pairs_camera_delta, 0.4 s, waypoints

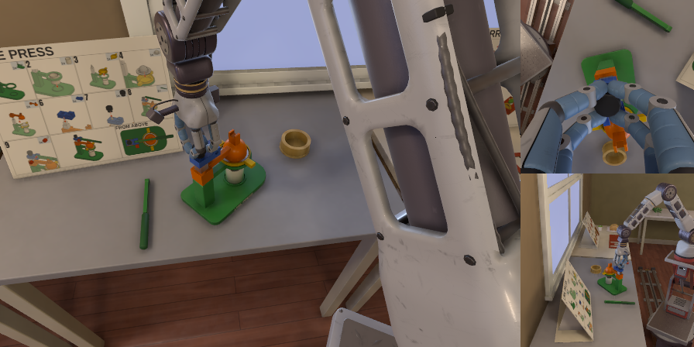R -132 -56 689, -6 65 76, -63 -62 47, 0, tips 19 -6 145, 18 8 146, -18 9 145, -18 -8 145. Base. Camera 1565, 6 -64 -76

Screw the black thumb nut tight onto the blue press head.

position x=+1 y=+0 z=+1 rotation rx=-3.2 ry=+35.1 rz=+41.6 thumb thumb_x=+0 thumb_y=+9 thumb_z=-5 index index_x=+0 index_y=-15 index_z=-7 middle middle_x=+0 middle_y=-14 middle_z=-7 ring ring_x=+0 ring_y=+13 ring_z=-7 | base forward=+0 left=+0 turn_left=+0.0
